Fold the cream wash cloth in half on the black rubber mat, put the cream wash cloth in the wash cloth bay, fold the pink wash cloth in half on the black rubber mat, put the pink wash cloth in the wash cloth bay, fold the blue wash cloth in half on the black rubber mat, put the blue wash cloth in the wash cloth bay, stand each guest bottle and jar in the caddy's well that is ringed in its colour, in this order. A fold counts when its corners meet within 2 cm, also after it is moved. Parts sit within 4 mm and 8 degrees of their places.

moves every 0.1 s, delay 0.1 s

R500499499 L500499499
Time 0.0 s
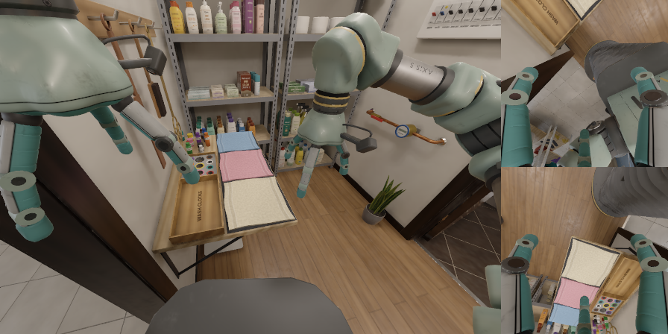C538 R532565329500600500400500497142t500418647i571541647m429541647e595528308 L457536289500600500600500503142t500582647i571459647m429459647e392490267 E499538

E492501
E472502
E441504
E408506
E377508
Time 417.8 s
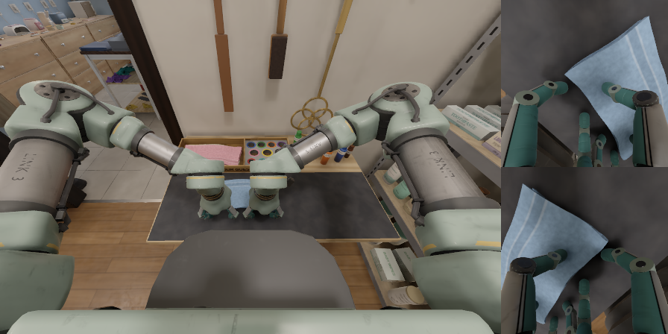C548 R509629319500599515501515401057t500463646i532518647m468518646e571544327 L474630319500599515499485599057t500536646i531482646m467481646e413541322 E500549

R500501503501500500500t500517495i478488492m521488492 L500500503501500500500t500483495i479512492m522512492
R500500503t500518494i478488491m521488491 Lt500482494i478513491m523513491
R500499502502500500500t500515495i483490493m517490493 L500498501502500500500t500485495
Rt500504501i497498501m503498501 L500498501502500500500t500509504i512493506m489494506
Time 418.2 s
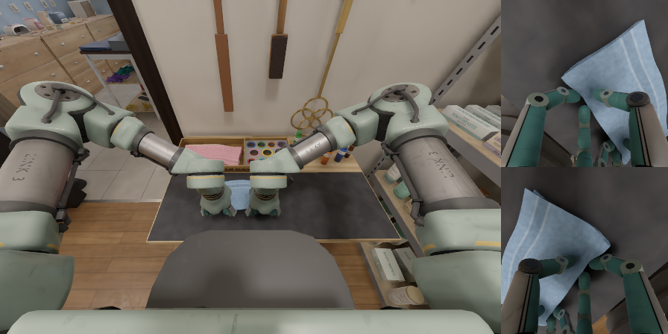C548 R509630320500599515501515401010t500482641i509505638m490505638e571544326 L474630319500599515499485599010t500517641i509495638m490494638e413541322 E500549

R500498501502500500500t500496504i507504506m493504506 L500499502502500500500t500513506
R500498502502500500500 L500499502502500500500t500511506i516491508m486492508
R500499502503500500500t500495502i508505504m492505504 L500499502502500500500t500503502i506496503
R500499502t500496502i507504503m493504503 L500499502503500500500t500498500i500500501m500500501
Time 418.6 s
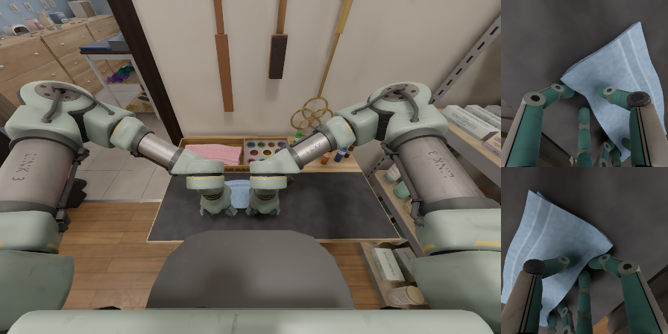C548 R509630321500598518501518402022t500479644i515509644m484509644e571543326 L474630320500598517499483598039t500529647i524486646m477486646e413541322 E500549

R500499502503500500500t500496502i507504503m494504503 L501500503503500500500t500495499i495503499m504503499
R500499503t500498502i504502502m497502502 L501500503503500500500t500490497i489507496m510507496
R501499502503500500500 L501500503503500500500t500483493i480512490m519512490
R501500502503500500500t500502501i499499501m501499501 L500499502503500500500t500477488i472516482m527516482
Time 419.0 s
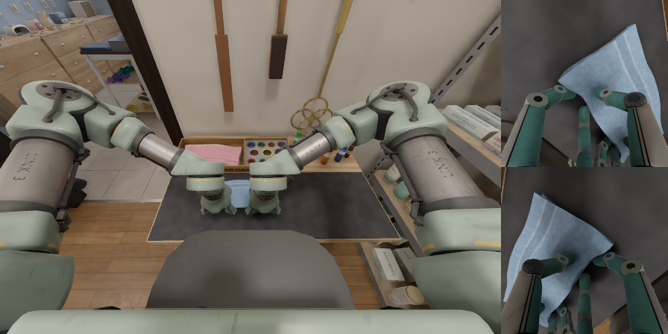C548 R509630322500598520501520402031t500476646i520512646m480512646e570543327 L474630322500598520499480598018t500519644i514492643m486492643e413541322 E500549

R501500502504500500500t500508497i490494496m509494496 L500499501504500500500t500478488i475515482m525515482
R501501503504500500500t500517492i479487488m521487488 L500499501504500500500t500486493i484510489m515509490
R500501502504500500500t500526486i469482478m530482478 L500499502504500500500t500487494i485509491m512508493
R500499502504500500500t500521488i475485481m525485481 L500499502504500500500t500484492i482510488m514510490
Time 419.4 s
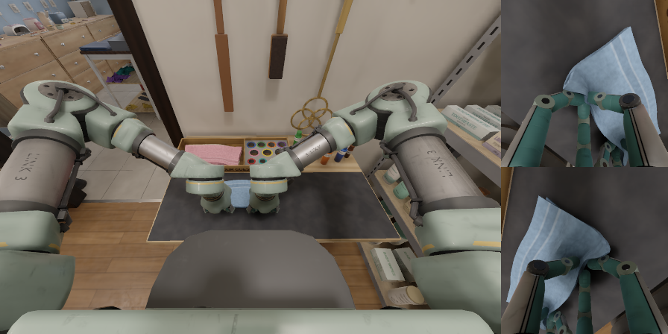C548 R509630323500597524501524403003t500487642i506505640m493505640e570543327 L474630323500597524499476597001t500513642i507496640m496496638e414541322 E500549

R500499501504500500500t500519489i481488485m520487485 L500499502504500501500t500482490i481511486m516511488
R500499502t500519489 L500499502t500480489i479512485m518511487
R500499502502500500500t500520489i481487485m520487485 L500499502
R500499503t500520488m520487484 L500498503501500500500t500479488i478513483m519513485
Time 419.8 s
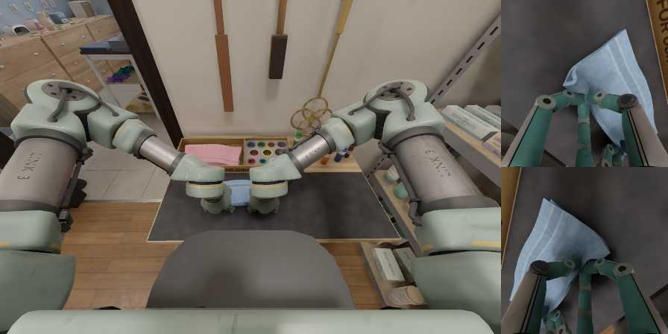C548 R509630324500596527501527404001t500487643i505505639m494504640e569543327 L474630324499596527500473596001t500512644i507496641m496496640e415541323 E500549

R500499503t500521488i480486484m521487483 L500498503t500478486i476514480m521514483
R500499504t500521487i479486483 L500498503m521514482
Rm522487482 Lt500478485i475515479
Rt500522487 L500499501m522514481
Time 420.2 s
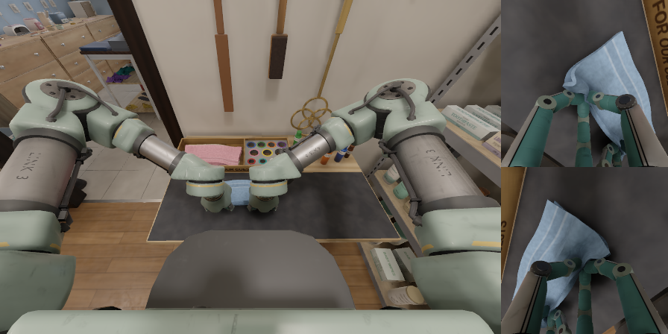C548 R509629325500596528501528404001t500487643i504504640m494504640e569542327 L474629325499596528500472596001t500511644i506495642m496496640e414541323 E500549

hold
Lt500477485
Rt500522486m522486481
Ri478485482m523486481
hold
hold
Rt500523486
Ri478486481
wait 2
R501497499 L500496500
R501494501 L500493502
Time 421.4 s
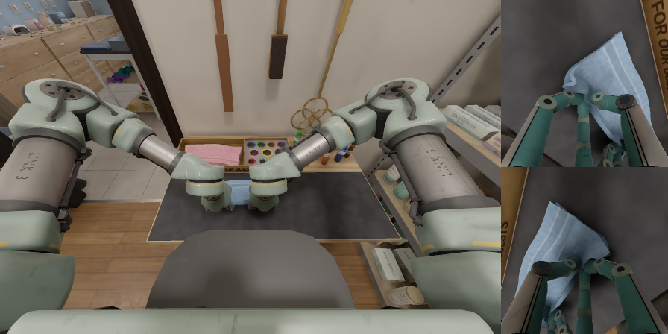C548 R509629325500596528501528404001t500487644i504504641m494504641e569542327 L474629325499596528500472596001t500511644i506495642m496496640e414541323 E500549

R501490502 L501489503e499491498
R500488503i478485480 L501487504e499488498
R500485504 L501485504
R500483505 L500483505
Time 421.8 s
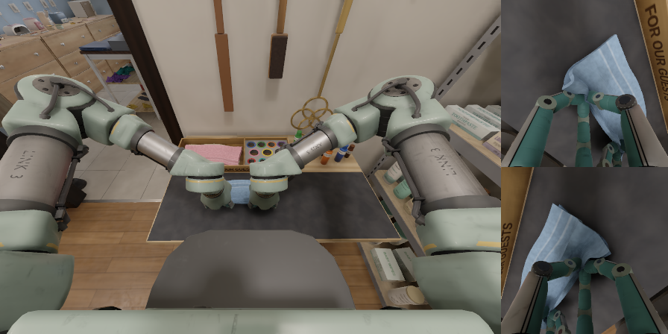C548 R509626326500596528501528404001t500488644i504505641m494504641e570540326 L474626326499596528500472596001t500511644i506495642m496496640e414537322 E500549

R500483506 L500482506
R500482507 L500481507
R500480508 L500481508
R500479509 L500480510
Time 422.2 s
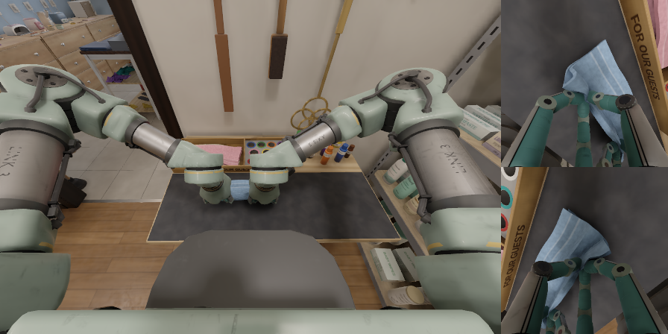C548 R509622328500596528501528404001t500488644i504505641m494504641e571536325 L474621328499596528500472596001t500511644i506495642m496496640e413533321 E500549

R501479511 L501479511
R500478512 L501478512
R500478513 L501477513
R500477514 L501477514
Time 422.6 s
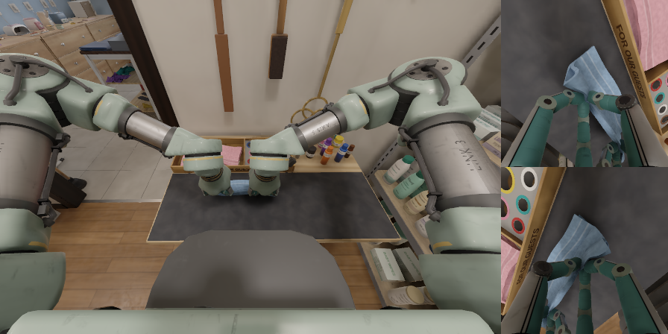C548 R509615332500596528501528404001t500488644i504505641m494504641e573531324 L474615332499596528500472596001t500511644i506495642m496496640e411529319 E500549

R501477516 L501477516
R500476516e504484495 L500476516
R500475517 L499476517
R499475516 L499474517
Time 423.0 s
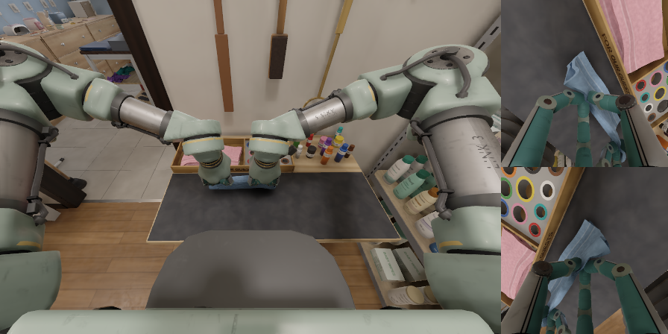C548 R509608337500596528501528404001t500488644i504505641m494504641e575526322 L475608337499596528500472596001t500511644i506495642m496496640e410524317 E500549

R498473516 L498474516
R496472516501500500500 L497472516501500500500e497483492
R495472516 L495472516
R493473516502500500500 L493472516502500500500
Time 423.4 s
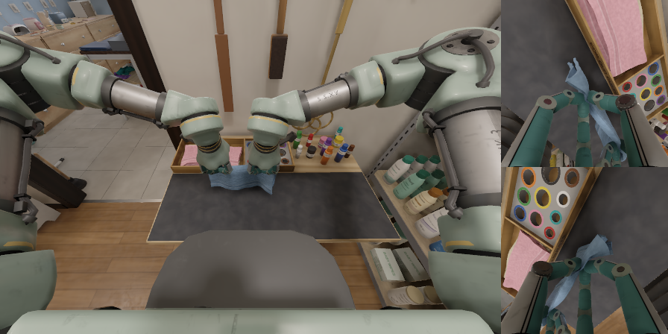C548 R508600342500596528501528404001t500488644i504505641m494504641e575522321 L474601342499596528500472596001t500511644i506495642m496496640e409519315 E500549

R491476517m524486480 L491476517
R489479518 L489479517
R486482518501500500500 L487482518
R484484519t500524485 L484484519501500500500
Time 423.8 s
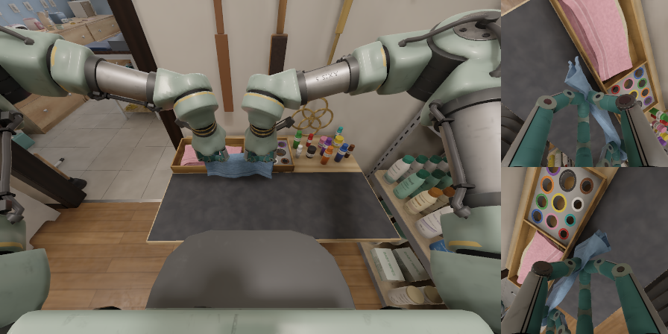C548 R505593348500596529501529404001t500487644i504505641m494504641e572518320 L471593348499596529500471596001t500511644i506495642m496496640e406516312 E500549

R480486519502500500500 L481486520
R478487520 L478488520
R477489520 L477489520501500500500
R477491521i477485480 L476491521
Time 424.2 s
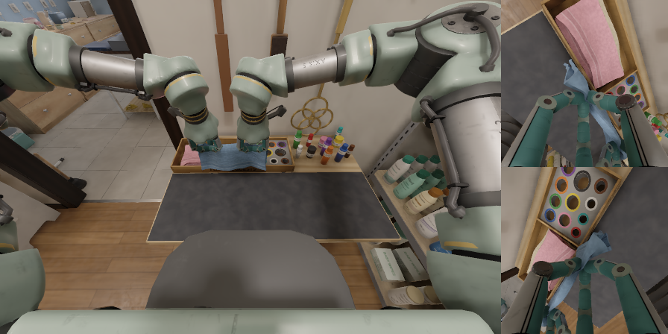C548 R499589355500595531501531405001t500488644i504505641m495504642e565517321 L465589354500595530500470595001t500511644i506495642m496496640e402515309 E500549

R478494520501500501500 L477493521502500500500
R479496520m524485479 L479495521
R481497521502500501500 L481497520
R482498521 L482498520
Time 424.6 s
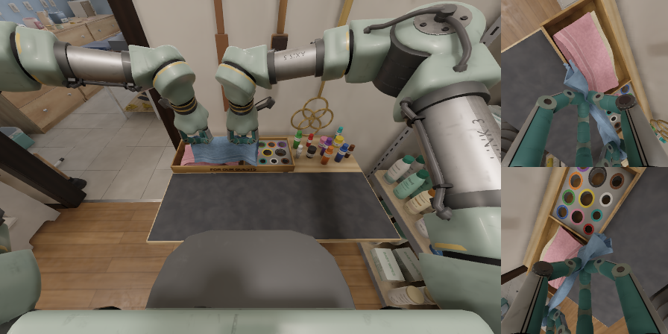C548 R492587361500595531501531405001t500488644i504505641m494504642e557518322 L458587362500595531500469595001t500511644i506495642m496496640e399516308 E500549

R483499520 L483499520501500500500
R484500520501500500500 L484499520
R485500519501500500500 L485500520502500500500
R485500519 L485500519
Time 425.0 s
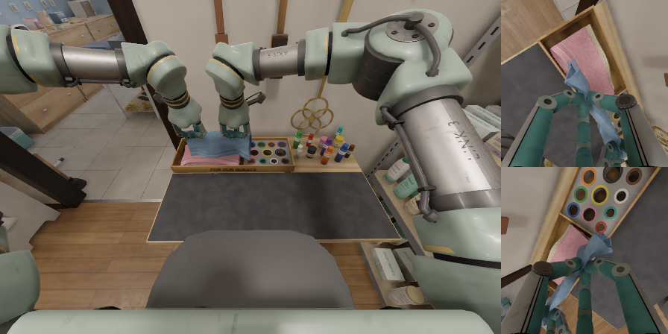C548 R486587368500595532501532405001t500488644i504505641m494504642e550520323 L452587368500595532499468595001t500511644i506495642m496496640e397518307 E500549

R487500518502500500500 L486501518
R487501517 L487500517501500501500
R488501517 L488501517
R489502516 L489501516
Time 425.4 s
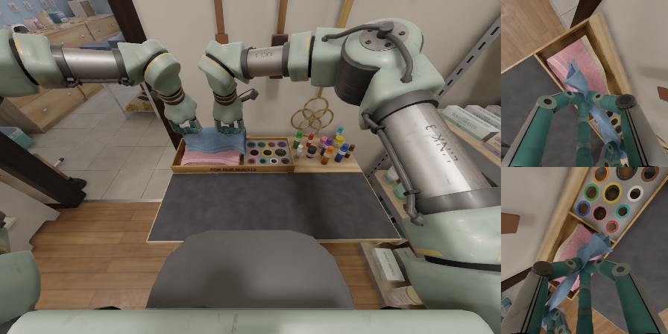C548 R482588374500594533501533406001t500488644i504505641m494504642e544523323 L447588374500595533499467595001t500511644i506495642m496496640e397520308 E500549

R490502515 L490502515501500500500
R491502513502500500500 L491502514
R491502512 L491502513502500500500
R492502511 L492502512
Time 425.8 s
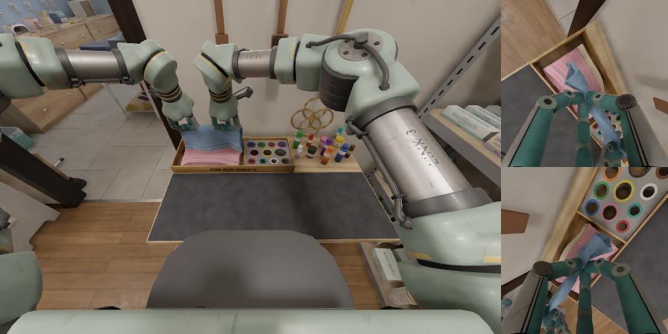C548 R478589379500594534501534406001t500488644i504505641m494504642e538525323 L444589379500594533500467594001t500511644i506496642m496496640e397522309 E500549

R493502510 L493502510
R495502508 L495502508
R497501505 L497501505
R499500502
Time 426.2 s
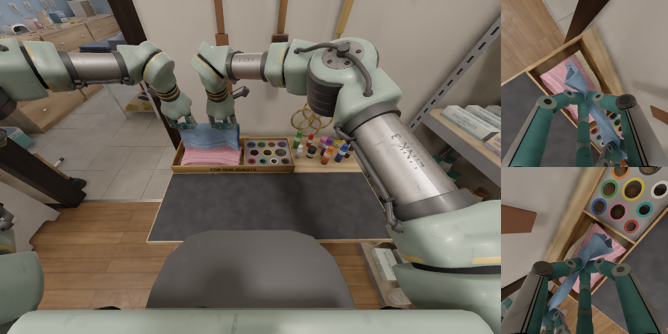C548 R476590383500594535501534406001t500488644i504505641m494504642e534528323 L442590383500594534500466594001t500511644i506496642m496496640e397523309 E500549

hold
hold
hold
hold
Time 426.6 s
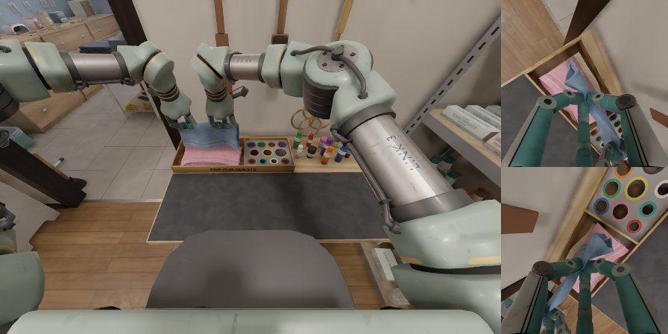C548 R475590383500594535501535406001t500488644i504505641m494504642e534528323 L441590384499594534500466594001t500511644i506496642m496496640e397523309 E500549

hold
R502499499 L502498499
hold
hold
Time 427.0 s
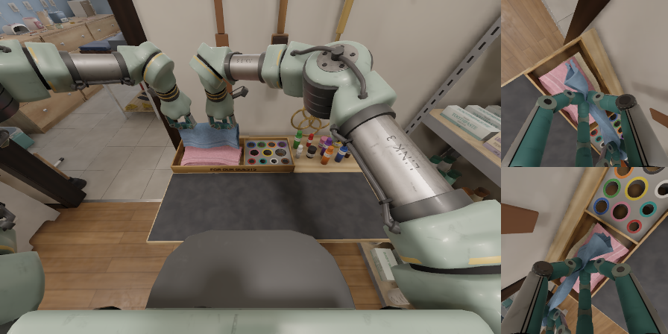C548 R475590383500594535501535406001t500488644i504505641m494504642e534528323 L441590384499594534500466594001t500511644i506496642m496496640e397523309 E500549

hold
L501498498
hold
hold
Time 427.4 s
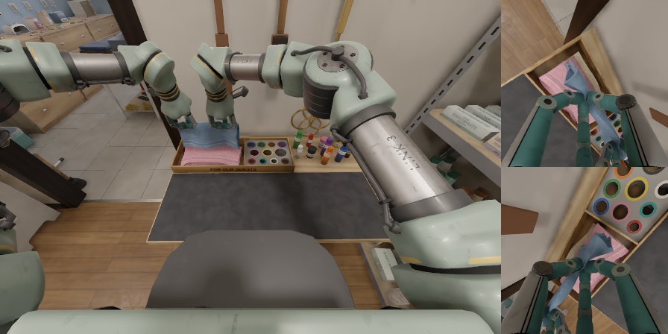C548 R476590384500594535501535406001t500488644i504505641m494504642e534528323 L442590384499594534500466594001t500511644i506496642m496496640e397523309 E500549

hold
hold
hold
hold
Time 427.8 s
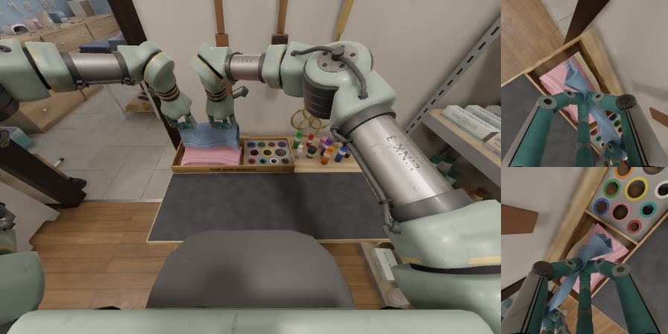C548 R476590384500594535501535406001t500488644i504505641m494504642e534528323 L441590383499594534500466594001t500511644i506496642m496496640e397523309 E500549

hold
hold
hold
R502499501 L501499501
R502499503500499500500 L501499503
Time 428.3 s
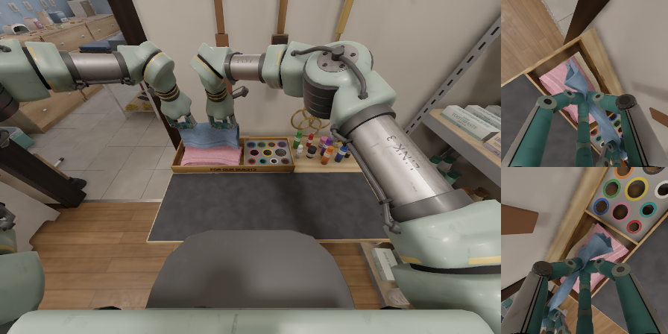C548 R476590384500594535501535406001t500488644i504505641m494504642e534528323 L441590384499594534500466594001t500511644i506496642m496496640e397523309 E500549

R501500506500498500500 L501500506
R501501508501497499500 L501501507
R501501510501497499500 L501501508501500500500
R501502510501497499500 L501502508
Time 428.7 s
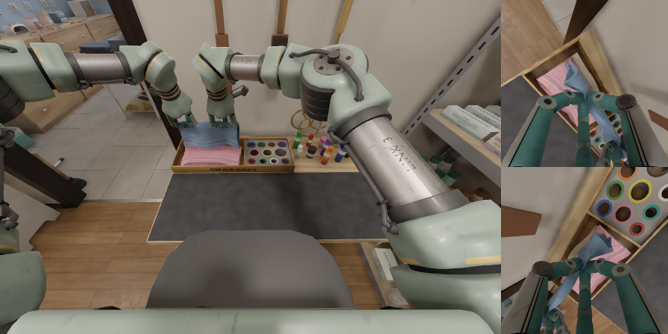C548 R476591386500594535504535406001t500488644i504505641m494504642e532529323 L442591386500594534500466594001t500511644i506496642m496496640e399524310 E500549

R501502511501497499500 L501502509
R501503511501496499500 L501503509
R502503511501496499500 L501503509501500500500
R502504511501496499500 L501503509
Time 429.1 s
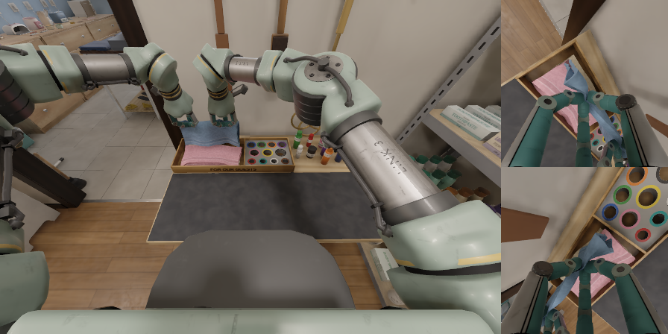C548 R476592390500593536508535407001t500488644i504505641m494504642e530532323 L442592389500594535500465594001t500511644i506496642m496496640e400526312 E500549

R501504510501496498500 L501504508
R501505510502496498500 L501504507502500500500
R500506510502495498500 L501506506
R500507510502495498500 L500506506
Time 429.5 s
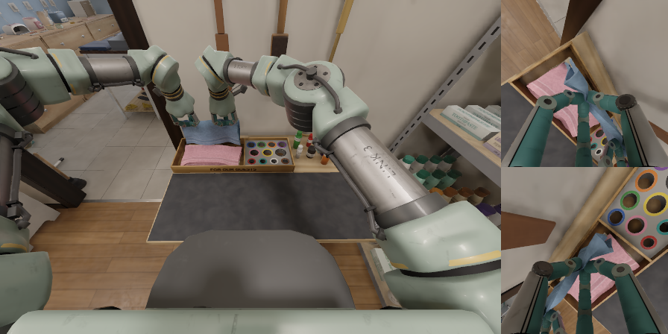C549 R476594394500593537513536408001t500488644i504505641m494504642e526535322 L442594392500593536500464593001t500511644i506496642m496496640e401527313 E500549

R500508508502495498500 L501507505
R501509505 L501507503501500500500
R501509500501497499500 L501507499
R502509495 L501508495
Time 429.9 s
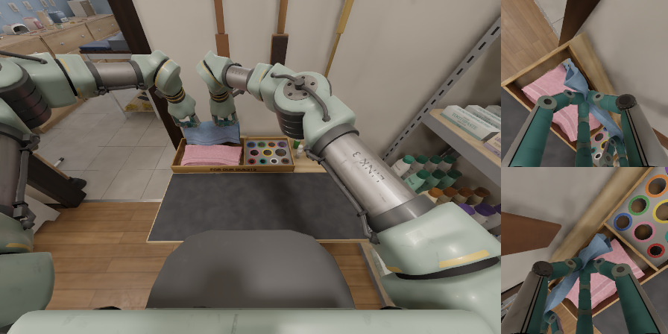C549 R475597397500593538518537409001t500488644i504505641m494504642e523539322 L442597394500593537500463593001t500511644i506496642m496496640e402529314 E500549

R502508491 L501508491
R502509488 L501509489
R502509486500501501500 L501509487e496502498
R502510484 L501510486
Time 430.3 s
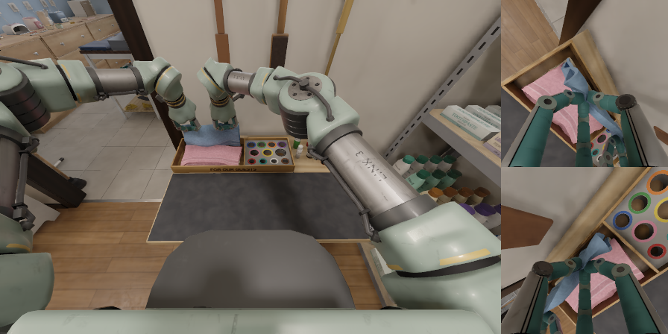C549 R475601394500592538519537409001t500488644i504505641m494504642e527539323 L442600391500593537500463593001t500511644i506496642m496496640e400530313 E500549

R503510482500502501500 L501510485
R502510480500503501500 L501510485
R503510480500504501500 L501510484
R502511480500504502500 L501511484
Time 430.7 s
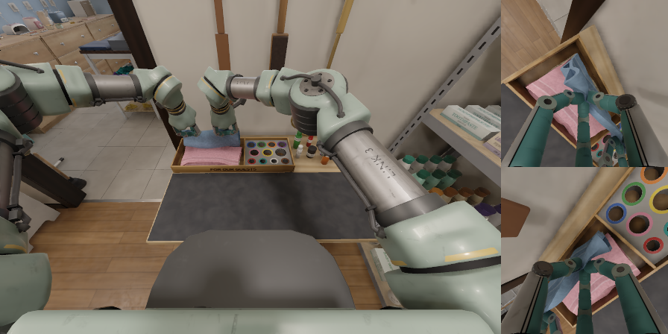C549 R475604389500592538516538409001t500488644i504505641m494504642e531538324 L442604387500593537500463593001t500511644i506496642m496496640e398530312 E500549

R502511481 L501511484
R501511481500503502500 L501511484
R501511482499503501500 L501510485
R502511482499503501500 L501510485
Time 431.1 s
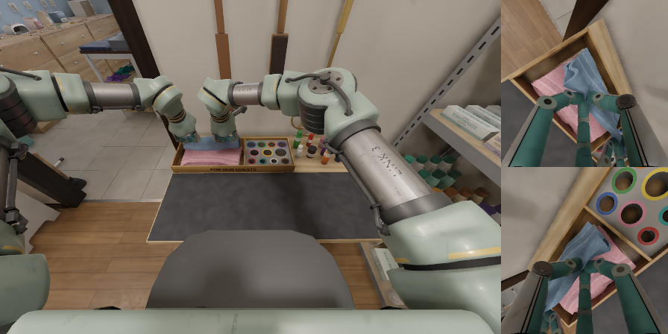C548 R476608384500592538512538408001t500488644i504505641m494504642e535538325 L442607382500593537499463593001t500511644i506496642m496496640e395532311 E500549

R501510483500503501500 L501511486
R501510484500503502500 L501511486
R501510485500503502500 L501511487
R502510486500503502500 L500510488
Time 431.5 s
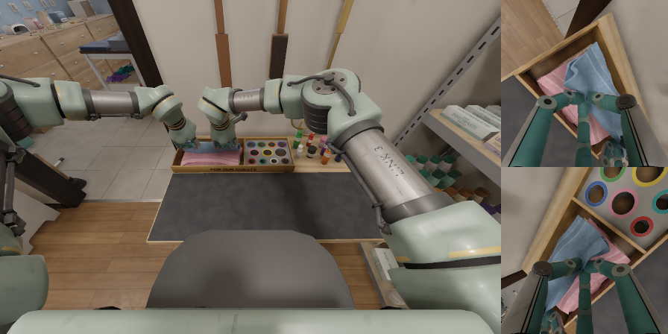C548 R476612379500593538508538408001t500488644i504505641m494504642e537538326 L442611378500593537500463593001t500511644i506496642m496496640e393533310 E500549

R502509487500503501500 L501510489
R501509488500503501500 L501509489
R501508488500503501500 L501509490
R501508489500503501500 L501508490
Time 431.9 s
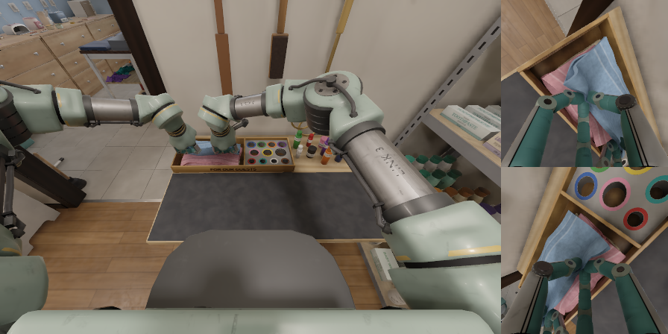C548 R476615376500593538505538408001t500488644i504505641m494504642e538539326 L442615375500593537500463593001t500511644i506496642m496496640e392535309 E500549

R501507490500503501500 L501507491
R501507491 L501507492
R501506491500502501500 L501506493
R501505492 L500505493
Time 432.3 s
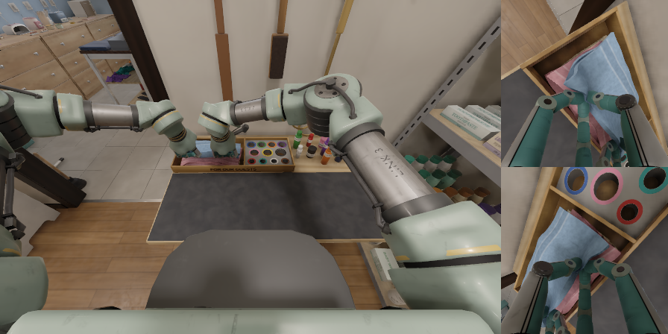C548 R476618373500593538502538407001t500488644i504505641m494504642e539541326 L442617373500593537500463593001t500511644i506496642m496496640e391536309 E500549

R501504493 L501504493
R501503493 L501503494501500501500
R501503494 L501503495
R501502494 L501502496
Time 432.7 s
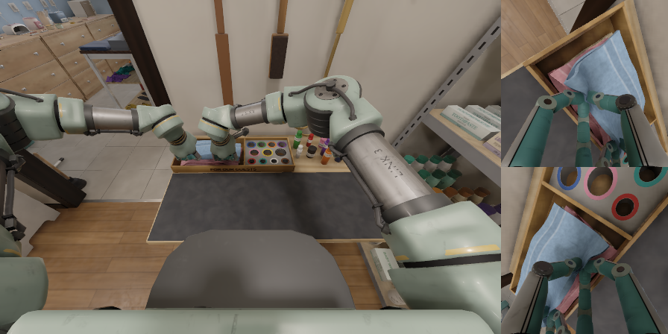C548 R476619371500593538501538407001t500488644i504505641m495504642e539541326 L442619371499593538500462593001t500511644i506496642m496496640e391537309 E500549

R501502495 L501502496
R501501496 L501501496
hold
hold
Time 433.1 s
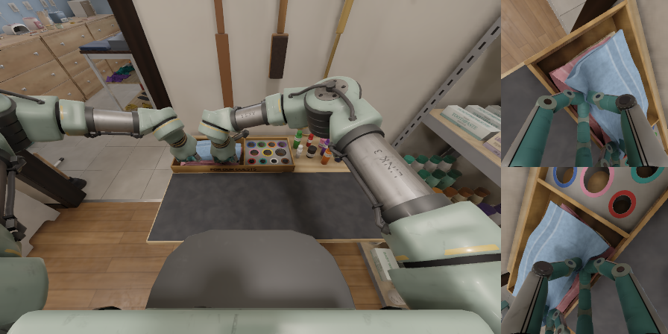C548 R476620370500593538501538407001t500488644i504505641m495504642e539542326 L442620370499592538500462592001t500511644i506496642m496496640e390538309 E500549

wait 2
R501499498501501500500 L501498499501498499500
R501498498503502501500 L501498498503497499500
R501498498505504501500 L501498498505494499500
R501498498506505502500 L501498497506493498500
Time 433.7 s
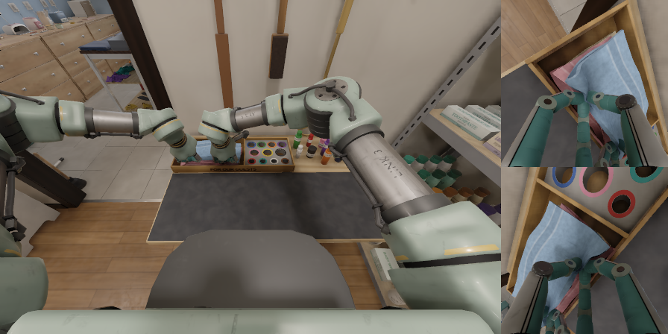C548 R476620370500592539500539408001t500488644i505505641m495504642e539541326 L442620370499592539498461592001t500511644i506496642m496496640e390538308 E500549

R501498498507506502500 L501498497507492498500
R501498498507506502500 L501498498508491498500
R501498499507506502500 L501498498509491498500
R501498498507506502500 L501498498508491498500
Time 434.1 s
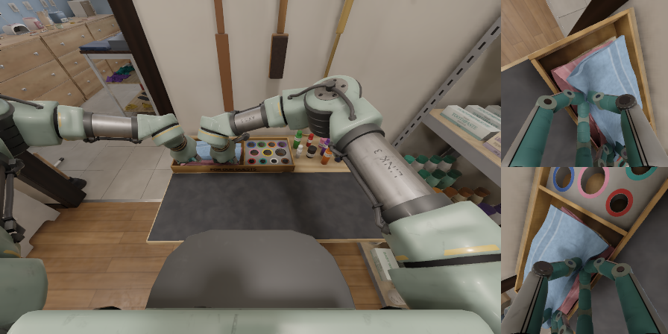C548 R476620370501589546494546411001t500488644i505504641m495504642e539541326 L442620370497589546489454588001t500511644i507496642m496496640e389540308 E500549

R501498498506506501500 L501498498507493498500e499503500
R501498498505505501500 L501498498506494498500
hold
hold
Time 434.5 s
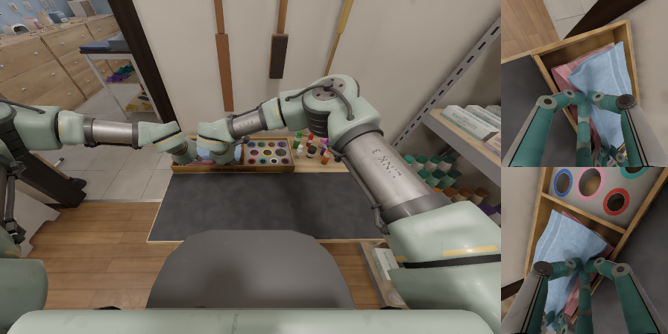C548 R476620370502586551488551415001t500488644i505504641m495504642e538541326 L442620370495585552481448583001t500512644i507496642m496496640e388540307 E500549

R501499499
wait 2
Rt500520488i481487485m520488485 Lt500481488i479513484m518512486
Rt500517490i484489488m516490488 Lt500483490i482511487m514510489
Rt500515491i487491490m514491490 Lt500485492i484510489m512509491
Rt500508496i496496497m505496497 Lt500493496i493504496m503504498
Rt500496500i509504503m492504503 Lt500505501i507496503m490496504
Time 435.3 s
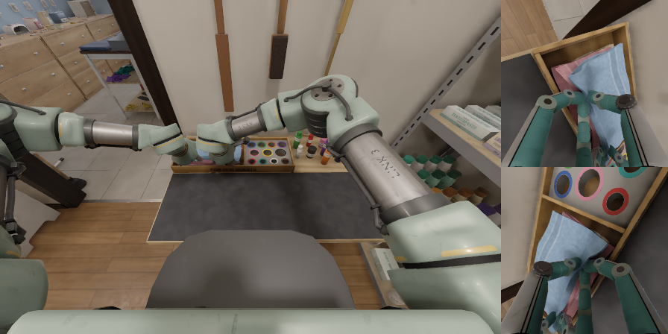C548 R476620370503586552487551415002t500487645i505504642m494504642e538541326 L442620370495585553480447582001t500512645i507496642m496496641e388541307 E500549

R501498499t500492502i513506505m487506505 Lt500509502i511494504m486494506
Rt500492502i514507505m486507505 Lt500509502i513493504m484493506
Ri510505504m490505503 Li508495503m490495504
Rt500498500i504502501m497502501 Lt500502500i503498501m496498501
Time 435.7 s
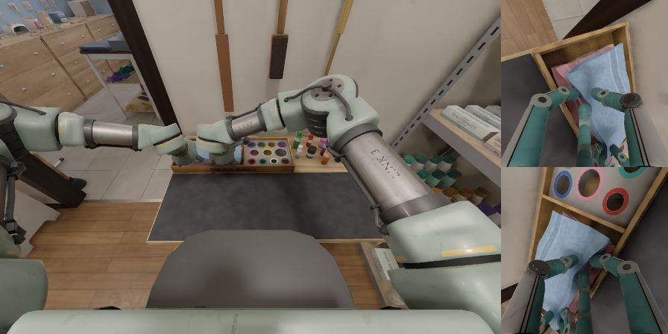C548 R476620370503586552487551415026t500479647i518511647m481511647e538541326 L442620370495585553480447582026t500522647i518490646m482490647e388541307 E500549

Ri500499500
Rt500498500i502501500m499501500 Lt500502500i502499500m498499500
R501498498i502501500 L501498498
Rt500496500i504502500m496502500 L501497497t500504500i504498500m496498500
R501497497 Lt500503500m497498500
R501497495t500496500i503502500m496502500 L501496495t500504500i504498500m496498500
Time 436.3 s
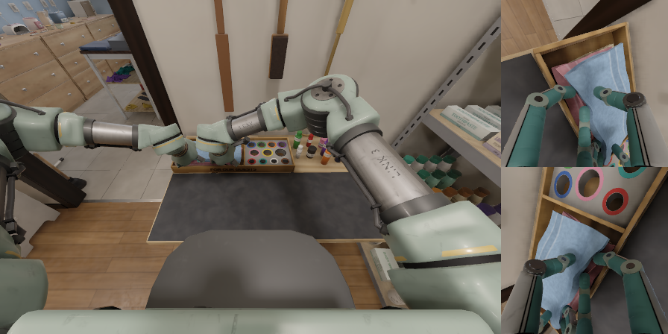C548 R476620370503586552487551415034t500475647i522513647m478512647e538541326 L442619369495585553480447582034t500525646i522487647m478488647e388541307 E500549

R501495493 L501495494
R501494492t500497500i502501500 L501494493t500502500m498499500
R501492492499499500500 L501493493499501501500
R501491493498498500500t500498500i502501500m498501500 L500492493498501501500t500501500i502499500m499499500
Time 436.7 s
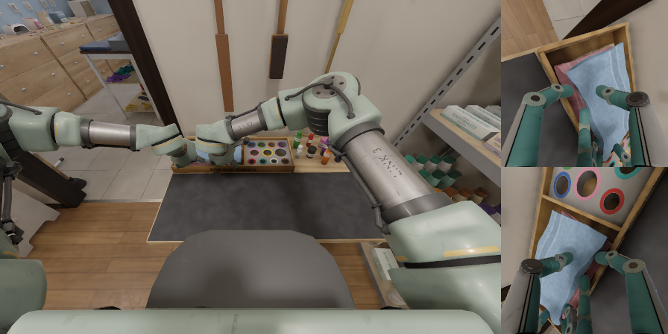C548 R476619368503586552487551415040t500471647i524514647m476514647e538539326 L442618368495585553480447583040t500528647i524486647m476486647e388540307 E500549

R501489492497498500500 L500491493496502501500t500501500
R502487493496497500500t500499500i502501500 L500489494495503501500t500502500m498499500
R502485495495497500500t500499500 L500488495494503501500
R504485498494497500500t500499500i501501500m499501500 L500486497494504501500t500502500i501499500
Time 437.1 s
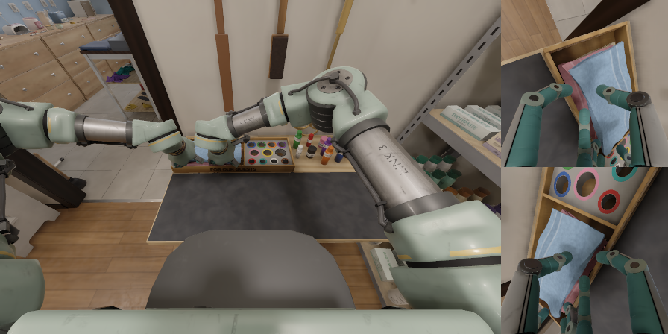C548 R476615366501588548490548413044t500470647i526515647m474515647e540537326 L441616366496587549483451585043t500530647i526485647m474485647e387537306 E500549

R505484500493497500500 L499485499493504500500
R506483503493498500500t500499500i501501500m499501500 L497484501493504500500i501499500m499499500
R506482504492497499500 L495482503492504500500
R506483505492497499500t500499500m499501500 L494482504492505500500t500501500i501500500
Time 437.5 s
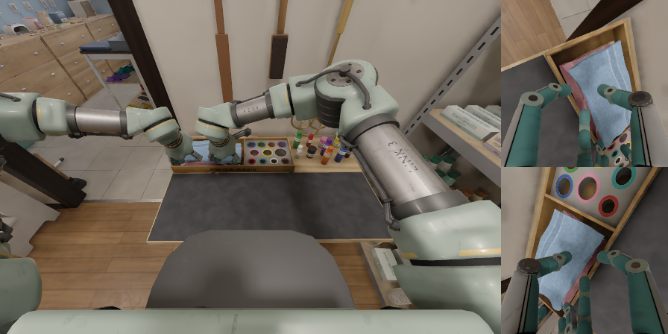C548 R477611366500591541492541409046t500469647i527516647m473516647e542534326 L440612366497591542487458590046t500531647i527484647m473485647e387534305 E500549

R507484507492497499500 L492482506492505500500i501500500
R508486508492497500500 L491483507492505500500m499499500
R509487509493497500500 L491485508492504501500e506489502
R510488510493497500500t500499500i501500500m499500500 L491487510492504501500
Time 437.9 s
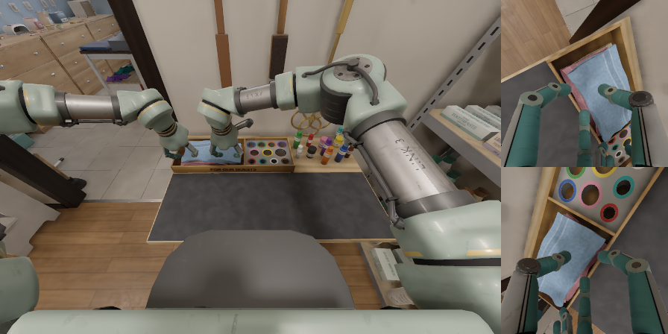C548 R479607369500594533496533406047t500468647i527516647m473516647e544533326 L438607368499594534492466594048t500532647i527484647m472484647e387530304 E500549

R510489511493498500500 L490488511493504501500
R511490513493498499500 L489489513493504501500t500501500i501499500
R512491514494498499500 L489490515494503500500
R512492515495498499500i501501500 L489491516494503500500
